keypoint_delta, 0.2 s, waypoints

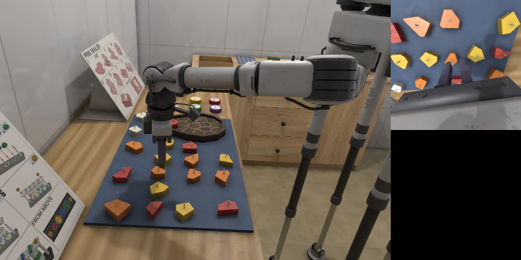R -70 441 668, 1 100 1, 13 1 -99, 20. Base. Camera 531, 2 47 88, 100 -5 0

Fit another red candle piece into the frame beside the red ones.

R497501441500501500501500500 B500500500
